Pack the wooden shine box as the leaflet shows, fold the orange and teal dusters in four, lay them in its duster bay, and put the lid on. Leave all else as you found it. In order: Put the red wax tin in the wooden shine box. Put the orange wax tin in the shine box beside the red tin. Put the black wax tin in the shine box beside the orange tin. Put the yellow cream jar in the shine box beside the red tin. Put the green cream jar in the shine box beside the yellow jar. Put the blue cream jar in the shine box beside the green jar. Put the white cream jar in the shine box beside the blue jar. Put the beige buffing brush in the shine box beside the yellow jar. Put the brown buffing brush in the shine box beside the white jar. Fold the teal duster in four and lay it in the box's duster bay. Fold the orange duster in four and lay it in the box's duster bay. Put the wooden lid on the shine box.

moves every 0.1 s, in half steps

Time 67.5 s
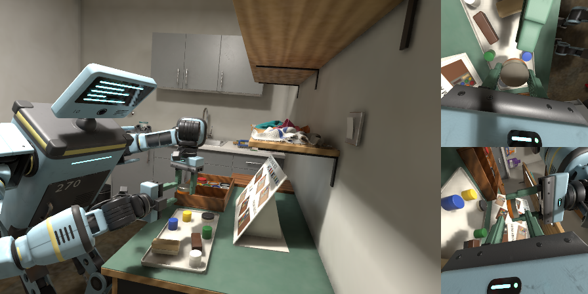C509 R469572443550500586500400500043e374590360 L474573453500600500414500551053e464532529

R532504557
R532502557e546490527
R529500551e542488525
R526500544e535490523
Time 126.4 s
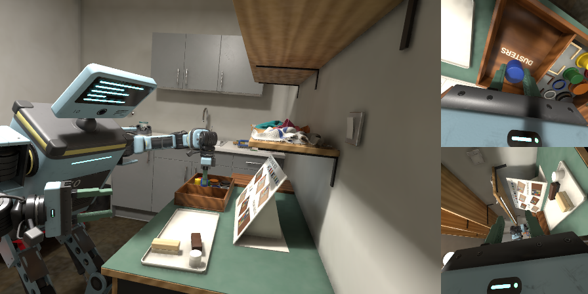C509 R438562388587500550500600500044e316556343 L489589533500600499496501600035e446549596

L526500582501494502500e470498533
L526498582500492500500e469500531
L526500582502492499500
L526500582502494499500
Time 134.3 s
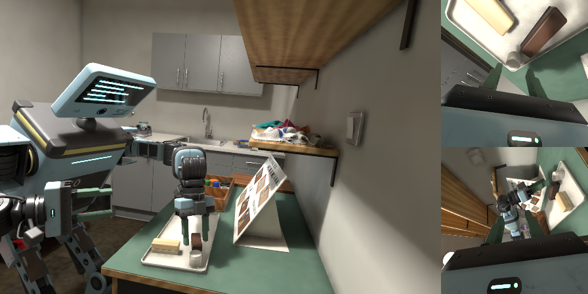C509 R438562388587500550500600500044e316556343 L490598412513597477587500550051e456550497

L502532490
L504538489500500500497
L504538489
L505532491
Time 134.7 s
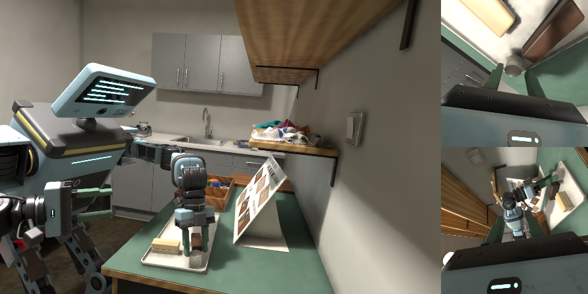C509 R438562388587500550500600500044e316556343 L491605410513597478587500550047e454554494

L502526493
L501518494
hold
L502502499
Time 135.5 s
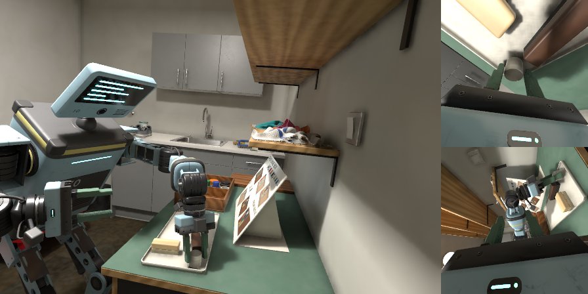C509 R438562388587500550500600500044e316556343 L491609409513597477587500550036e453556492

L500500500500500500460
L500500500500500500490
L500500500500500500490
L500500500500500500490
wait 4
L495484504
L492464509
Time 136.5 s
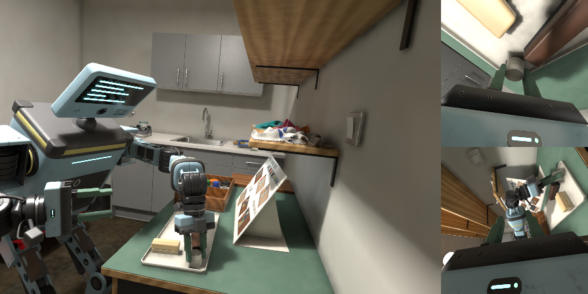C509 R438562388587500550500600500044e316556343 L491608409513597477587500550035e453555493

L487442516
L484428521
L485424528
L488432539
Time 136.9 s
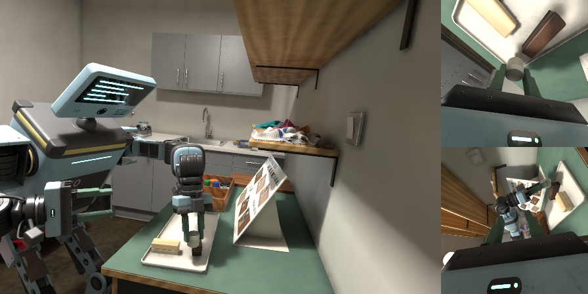C509 R438562388587500550500600500044e316556343 L488593414513596477587500550035e457548500

L495456553501490502500
L504480567501480502500
L508494576500476500500
L511500582500476500500
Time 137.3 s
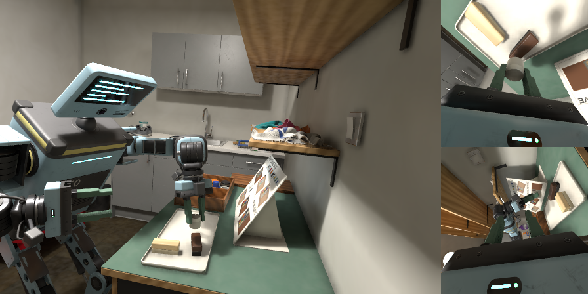C509 R438562388587500550500600500044e316556343 L488587427516596479580500560035e463544514

L510500585501476502500
L509500586501476502500
L509500586501476502500
L509500586500476500500
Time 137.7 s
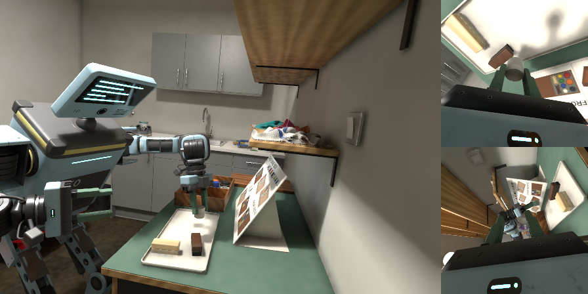C509 R438562388587500550500600500044e316556343 L490587446519597482568500573035e467544531

L510500585500476500500
L510500585501476502500
L510500585501476502500
L510500585500478500500
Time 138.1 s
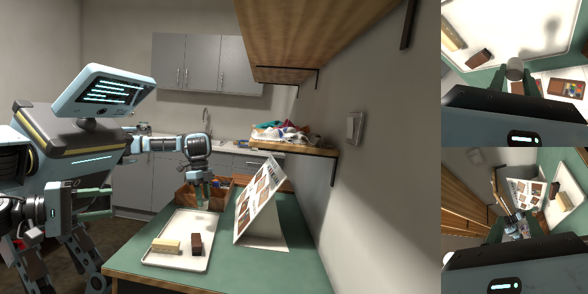C509 R438562388587500550500600500044e316556343 L493587464522597486554500584035e467545548

L509500586500478500500
L509500586501476502500
L510500585501476502500e484496568
L512500584500478500500e479496569
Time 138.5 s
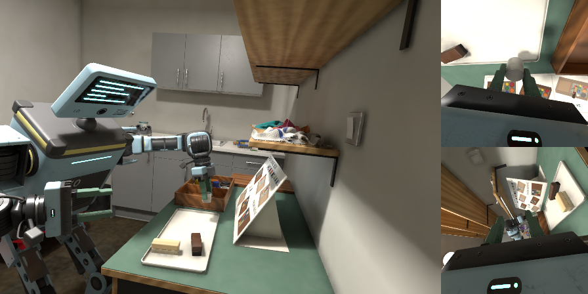C509 R438562388587500550500600500044e316556343 L495587483524597490539500592035e464545563

L515500584500482500500
L519500583500484500500
L519500583501486502500
L520500584501486502500
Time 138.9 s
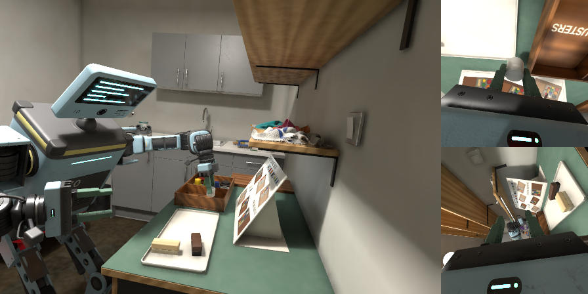C509 R438562388587500550500600500044e316556343 L499587501525597492527501596035e459546577

L520500584500486500500
L521500582502486499500
L521500582502486499500
L521500582500486500500
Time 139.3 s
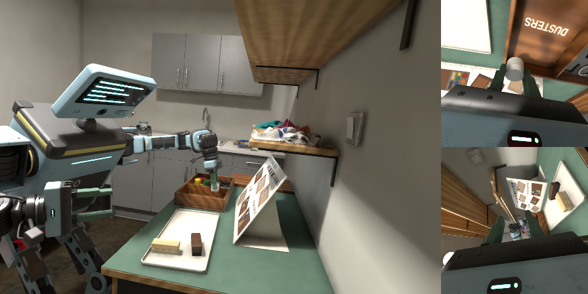C509 R438562388587500550500600500044e316556343 L503588519526597495517500599035e453548588

L519500583500486500500e467498545
L519500583500486500500
L520498584500486500500
L520500584501486502500
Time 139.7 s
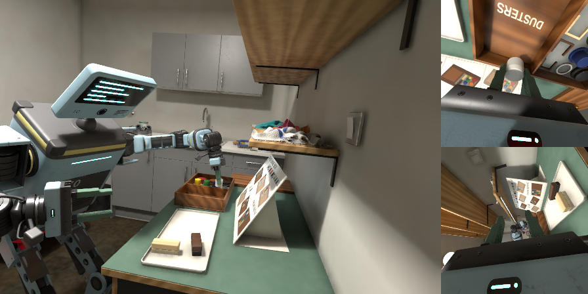C509 R438562388587500550500600500044e316556343 L508588537526597498507501600035e445548597

L521500582503486500500
L521500582502486499500
L519500583500486500500
L519500583500486500500
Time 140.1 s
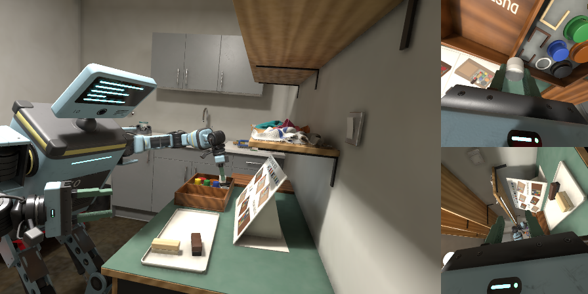C509 R438562388587500550500600500044e316556343 L512588555525597501496500600035e440550603

L519500583500486500500
L521502582502486499500
L517514571502488499500
L514532558500490500500
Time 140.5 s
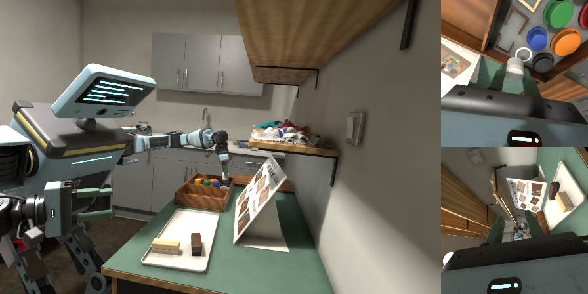C509 R438562388587500550500600500044e316556343 L516589571526597503486500599035e436551606

L508548535500494500500
L503556513
L498548501
L499534498
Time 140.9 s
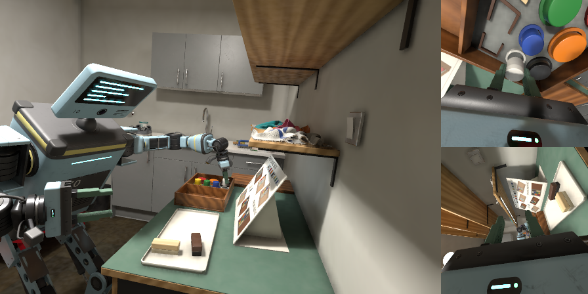C509 R438562388587500550500600500044e316556343 L517600576525597504484500599035e434553607

L499516498
L500506500
hold
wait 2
L500502500
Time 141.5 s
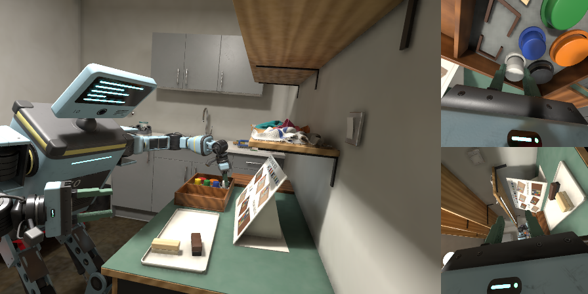C509 R438562388587500550500600500044e316556343 L517602576525597504484500599035e434553608

L500508500
L500514500
L500516500
L500514500
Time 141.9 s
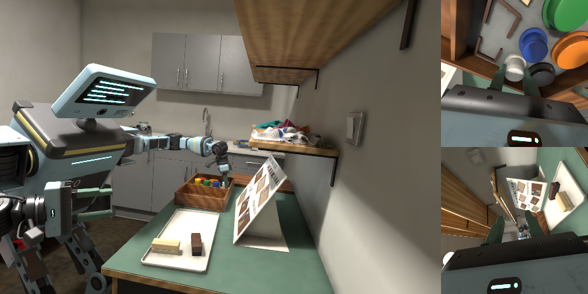C509 R438562388587500550500600500044e316556343 L517604576525597504484500599035e434554608

L500510500
hold
hold
L500508500500500500510
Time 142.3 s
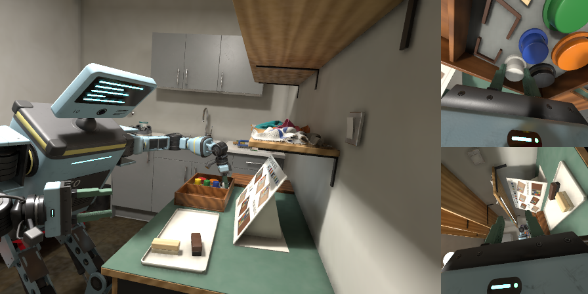C509 R438562388587500550500600500044e316556343 L517605576526597504484500599035e434554608

L500508500500500500506
hold
hold
hold
hold
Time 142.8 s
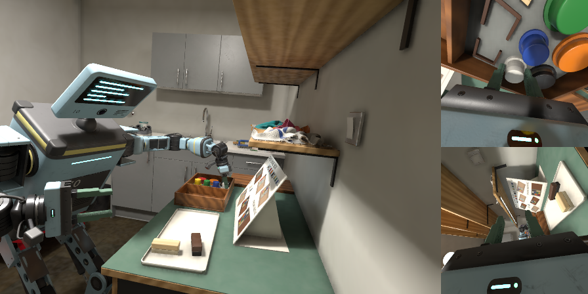C509 R438562388587500550500600500044e316556343 L517606576526597504484500599041e434554608

L500480500
L500456500
L499432496
Re502500499 L497422484e509480492
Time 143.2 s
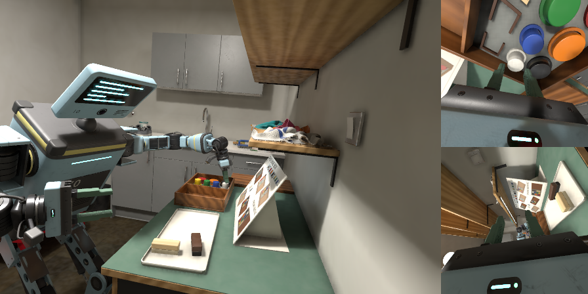C509 R438562388587500550500600500044e316556343 L517595575526596504484500599041e434553608

L487438456500502503500
L477466428499502506500
L470490413501504507500
L470498411501504504503
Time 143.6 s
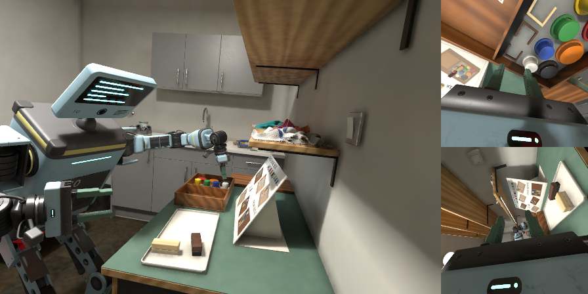C509 R438562388587500550500600500044e316556343 L512588560523597504486500599041e438550604

L470500411501504504500
L472500409499504506500e532492473
L470502408499504506500e533488468
L470500411498504504500
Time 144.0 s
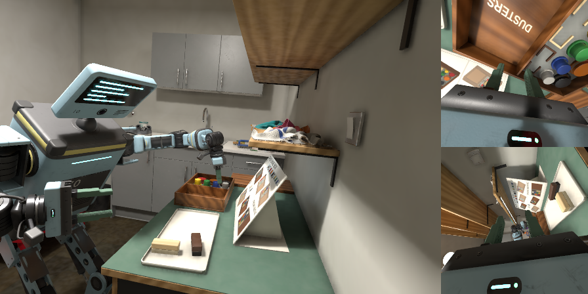C509 R438562388587500550500600500044e316556343 L505589540520598503489499599044e444548598

L470500411498504504500
L470500411499504506500
L470502408499504506500
L469502409499504506500
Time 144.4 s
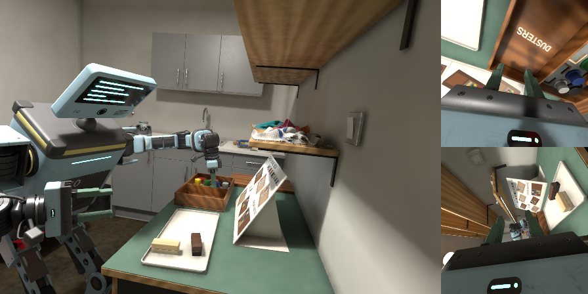C509 R438562388587500550500600500044e316556343 L499589521516599502492499600044e452548588

L470500411499504506500e535488445
L470500411498504504503
L470500411498504504500
L470502411499504506500
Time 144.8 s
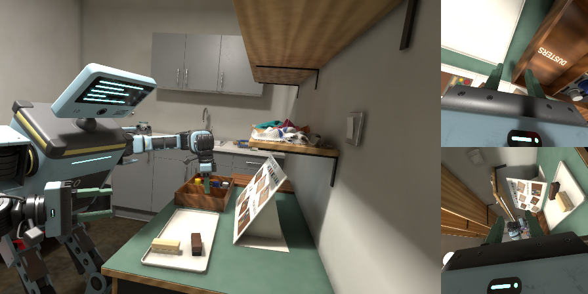C509 R438562388587500550500600500044e316556343 L492589502513599501495499600047e460546575

L472500409501504504500
L472500409500504503500
L470500411498504504500e522490422
L470500411498504504500e516488425
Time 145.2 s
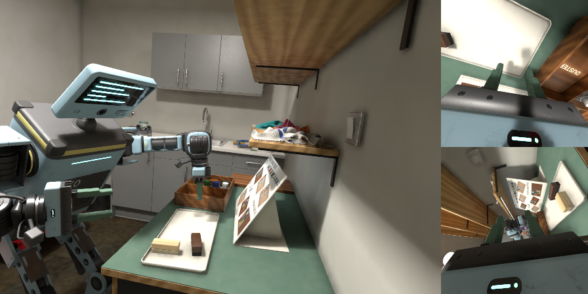C509 R438562388587500550500600500044e316556343 L486589482510600501497499600047e465545559

L470500411498504504500
L470500411499504506500
L470502411499504506500
L472500409498504504503
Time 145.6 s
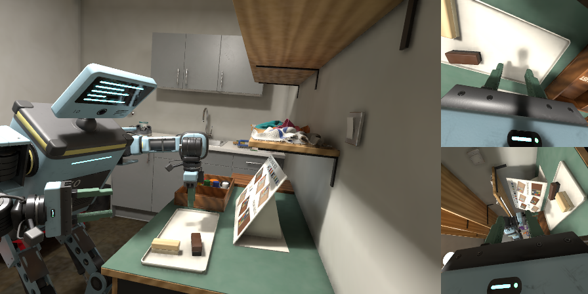C509 R438562388587500550500600500044e316556343 L479589463506600501500499600047e467544541

L472500409498504504500
L470500411500504503500
L469500409500504503500
L469500409498504504500
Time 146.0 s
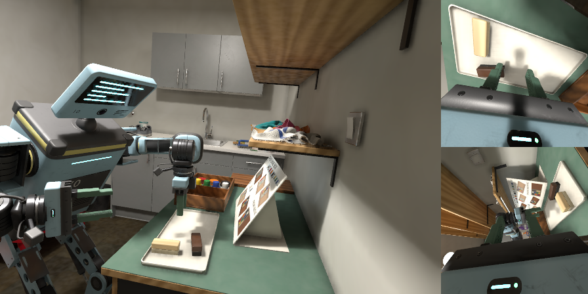C509 R438562388587500549500600500044e316556343 L473589443503600501503499600050e465544522

L471504412498506504500
L474508415498506504500
L479520427
L483532442
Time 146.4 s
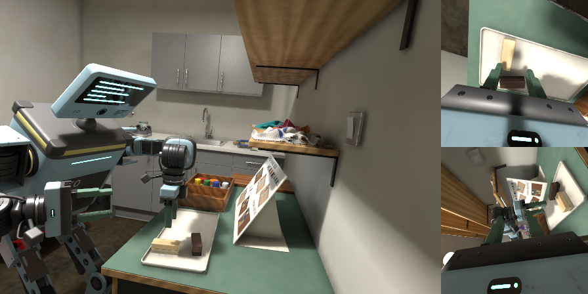C509 R438562388587500549500600500044e316556343 L467592426500600500506500600050e459545504

L491536461500500500500
L497530477
L500516490
hold
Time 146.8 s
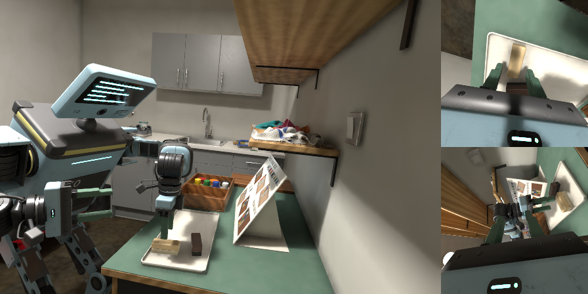C509 R438562388587500550500600500044e316556343 L466597422500600500506500600050e456548498

hold
L500500500
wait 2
L500512500
L500528503500498500495
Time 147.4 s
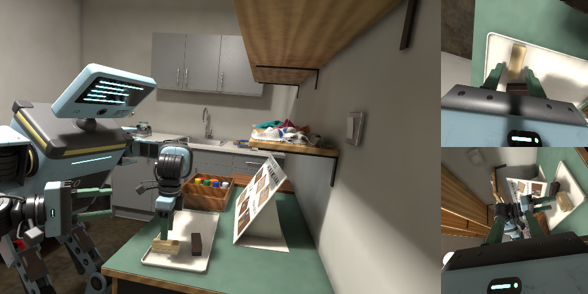C509 R438562388587500550500600500044e316556343 L466599422500600500506500600050e456549498

L501546504500496500500
L501554504
L500546503500498500500
L501528502
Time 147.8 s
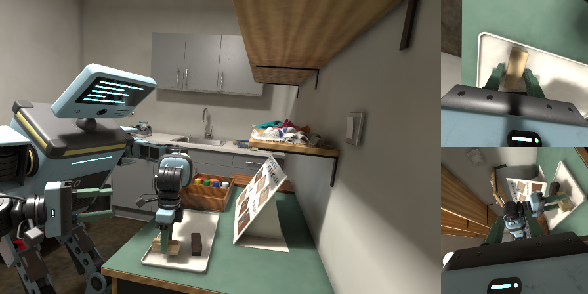C509 R438562388587500550500600500044e316556343 L466609423500600500504500600045e457554499

L501512502
L501504502
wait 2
L500500500500500500460
L500500500500500500460
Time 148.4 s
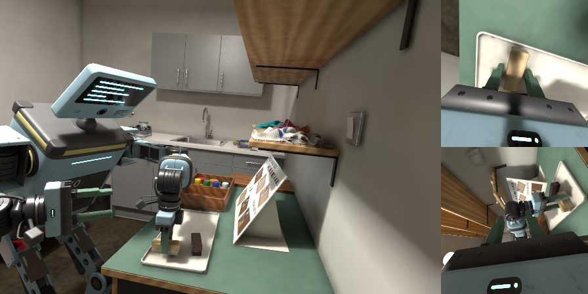C509 R438562388587500550500600500044e316556343 L466610423500600500504500600044e457555500

L500500500500500500460
L500500500500500500468
hold
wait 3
L500482500
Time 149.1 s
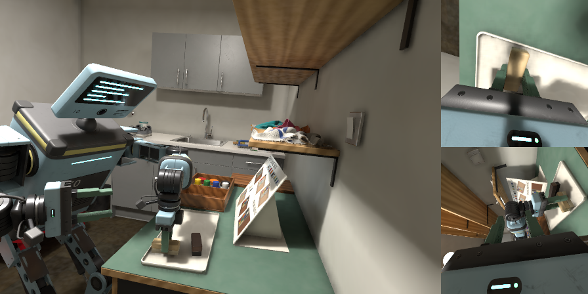C509 R438562388587500550500600500044e316556343 L466610423500600500504500600031e457555500

L500460500
L500436500
L500424503
L502424519
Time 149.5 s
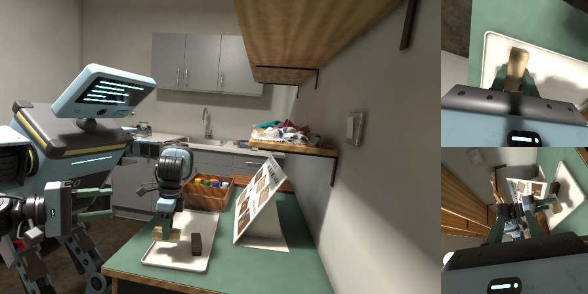C509 R438562388587500550500600500044e316556343 L466598423500600500504500600031e457549500

L505438540e516462538
L507466565
L507488580501502502500
L507500587501504502500
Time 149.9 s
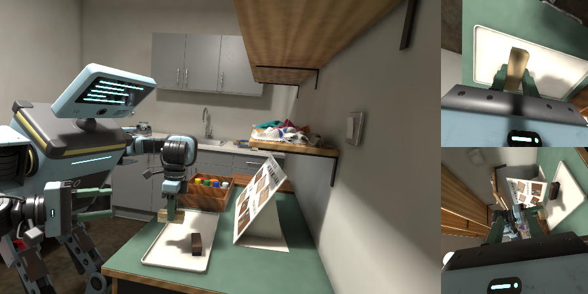C509 R438562388587500550500600500044e316556343 L468589435500600500504500600031e462544512

L507500587
L507500587500502500500
L507500587
L509500586501502502500
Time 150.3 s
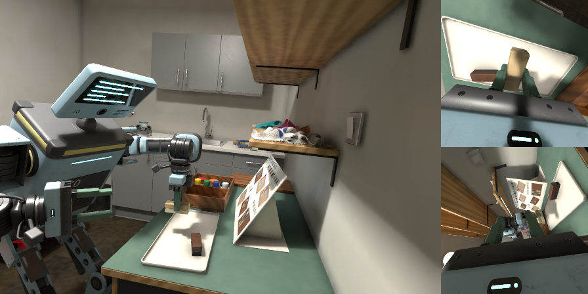C509 R438562388587500550500600500044e316556343 L469589454501600499506501600031e467545531

L509500586501504502500
L506500586
L506500586501502502500e495502585
L509500586501502502500e489496584
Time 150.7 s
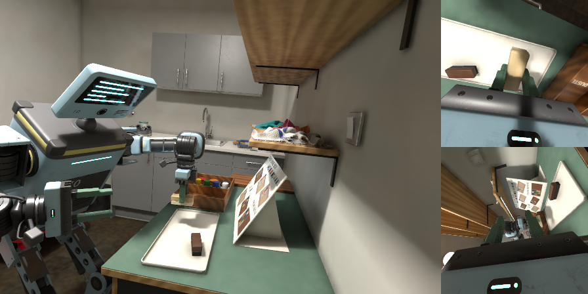C509 R438562388587500550500600500044e316556343 L471589473500600500508500600031e467546549

L509500586500502500500
L506500586500502500500
L506500586501502502500
L509500586501502502500
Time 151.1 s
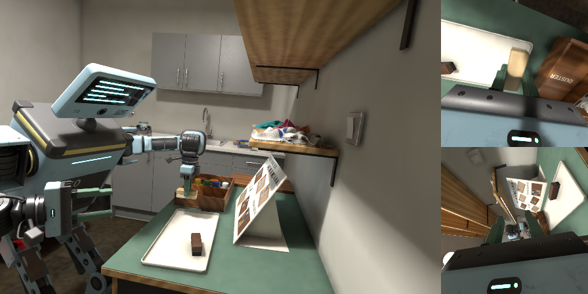C509 R438562388587500550500600500044e316556343 L473589491500600500510500600031e463547567

L509500586501504502500
L509500586
L508500585500502500500
L508500585500502500500
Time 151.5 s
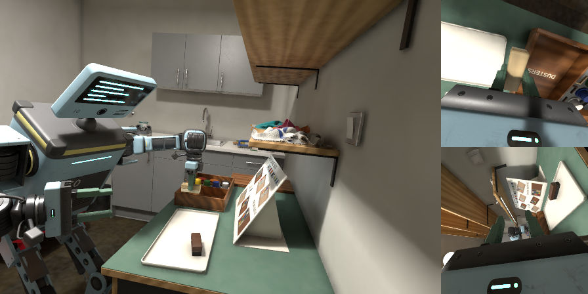C509 R438562388587500550500600500044e316556343 L475589510500600500512500599031e455549584

L507498587
L507500587500502500500
L508500585500504500500
L508500585
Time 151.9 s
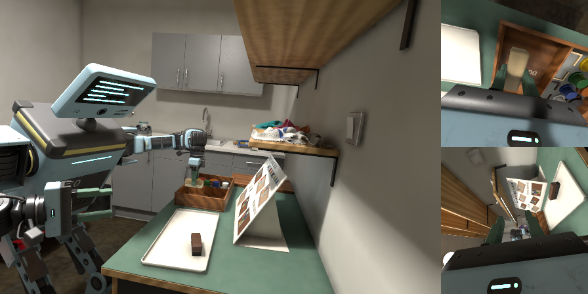C509 R438562388587500550500600500044e316556343 L477589529500600499514501599031e445550598

L509500586
L509500586502502499500
L509500586
L509500586501502502500
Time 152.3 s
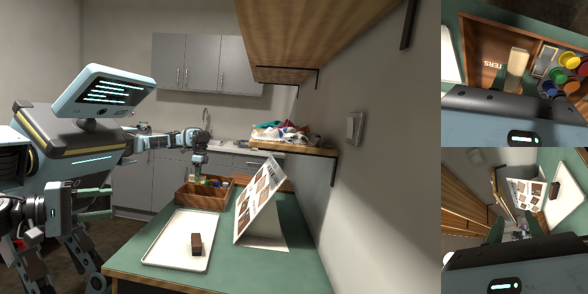C509 R438562388587500550500600500044e316556343 L479589547500600500515500599031e433551608

L508502585501504502500
L508510582
L506524573500502500500
L504542546
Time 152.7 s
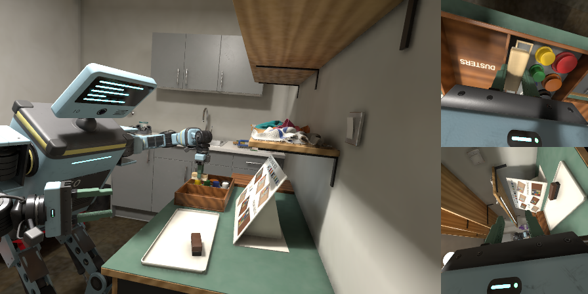C509 R438562388587500550500600500044e316556343 L480592565500600500518500598031e423552614

L501554520
L501550504
L500534500
L499518498
